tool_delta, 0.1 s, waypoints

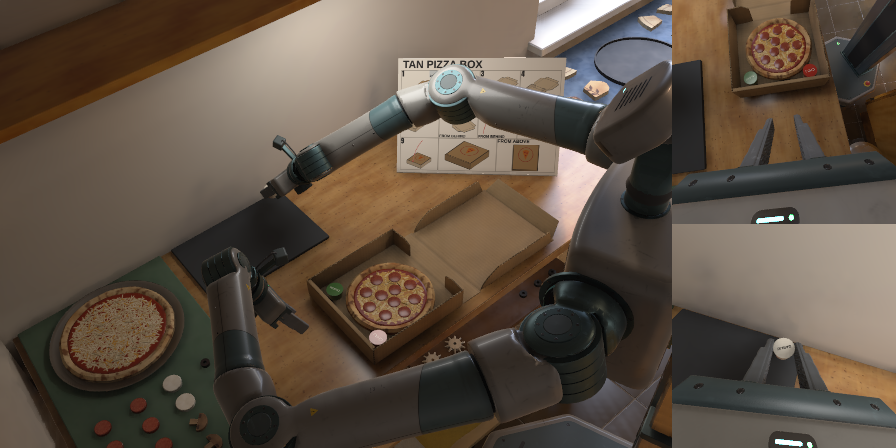R -267 1201 1330, -52 71 48, 68 0 73, 38. L -185 1159 878, 35 91 25, 58 0 -81, 38. Base. Camera 1279, -6 71 70, 100 9 0

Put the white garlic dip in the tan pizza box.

R464512436485500515498 L500501499501500500500 B500500500
